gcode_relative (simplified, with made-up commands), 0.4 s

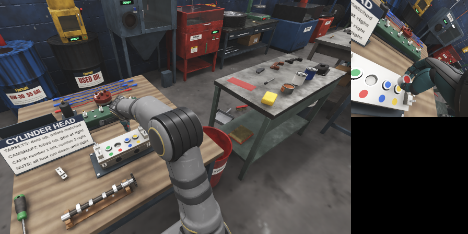R 599 -5 157, 0 0 -100, 95 -32 0, 20, tips 13 25 104, 20 57 105, 5 57 105. Base. Camera 11 113 696, 64 -41 -65, -54 -84 0

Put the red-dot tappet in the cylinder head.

G91 G1 X0.1 Y35.6 Z-34.9 A-0.1 B-0.1 C-0.3 S5.4
M100 (thumb) -0.9 -0.7 0.0
